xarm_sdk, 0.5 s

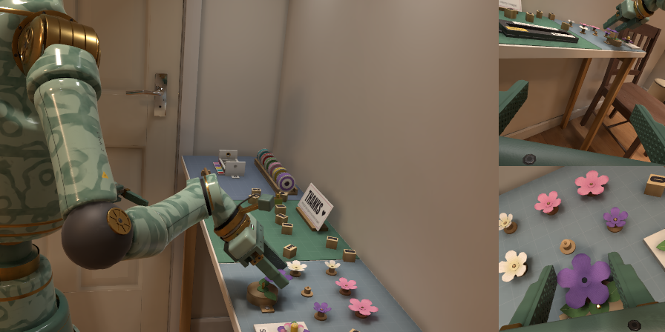R 412 -418 856, 60 -42 -68, -57 -82 0, 56. L 296 71 814, 41 -91 -11, -90 -42 9, 110. Base. Camera -170 -1102 1353, 55 78 -31, 83 -55 9
right.set_servo_cartesian([412.4, -418.2, 855.7, -180.0, -47.4, -35.0])
right.set_gripper_position(430)
left.set_servo_cartesian([296.0, 71.2, 814.2, 141.6, -81.6, -27.3])
left.set_gripper_position(850)
base.move(0.0, 0.0, 0.0)

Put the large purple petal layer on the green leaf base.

right.set_servo_cartesian([387.1, -408.3, 856.2, -180.1, -47.5, -21.2])
right.set_gripper_position(417)
left.set_servo_cartesian([296.1, 71.3, 814.1, 141.7, -81.6, -27.3])
base.move(0.1, 0.0, 0.0)
